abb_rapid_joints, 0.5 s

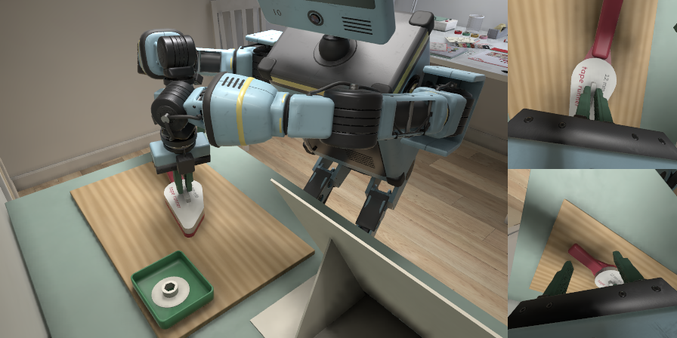R joints 129 56 -71 124 -81 100 -144, 444 -228 97, 12 9 -99, -55 83 0, 74. L joints 141 -8 -99 59 116 -82 129, 542 -122 60, -8 -16 -98, -90 44 0, 9. Torso joints 267. Base. Camera 945 428 544, -63 -54 -55, -65 76 -1
T_ROB_R: MoveAbsJ [129.0,56.0,-70.6,124.4,-80.5,100.0,-143.7], vmax, fine, tool0;
T_ROB_R: g_MoveTo 73.8;
T_ROB_L: MoveAbsJ [140.6,-7.7,-98.7,58.9,116.1,-82.4,128.5], vmax, fine, tool0;
T_ROB_L: g_MoveTo 8.7;
Set_torso [266.9];
Set_base [0.0,0.0,0.0];

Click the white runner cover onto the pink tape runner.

T_ROB_R: MoveAbsJ [128.9,55.9,-70.6,124.1,-80.6,100.0,-144.0], vmax, fine, tool0;
T_ROB_L: MoveAbsJ [139.0,-7.7,-99.3,59.3,115.0,-81.2,128.6], vmax, fine, tool0;
T_ROB_L: g_MoveTo 0.5;
